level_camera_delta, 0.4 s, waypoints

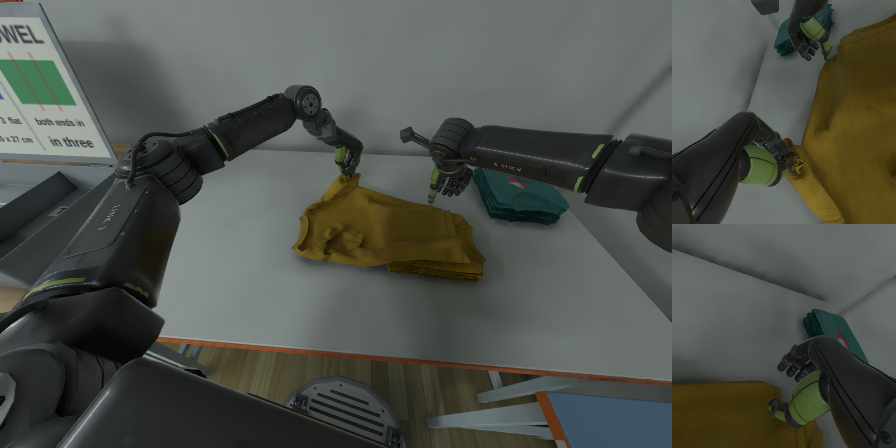R 278 397 481, 1 100 0, 70 0 72, 41, tips 14 19 124, 22 74 126, 3 74 125, -12 72 122, -28 73 110. L 33 368 537, 1 100 0, -91 1 -41, 0, tips 15 -40 125, 21 -52 126, 5 -51 126, -12 -47 121, -28 -49 109. Base. Camera 459, 0 73 68, 100 0 0

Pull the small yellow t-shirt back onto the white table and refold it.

R491498507500475500501t501500501i500502500m501501500r500504500l501505499 L502486493500493501500t505465482i498522490m500511494r500500500l500500500 B500500500
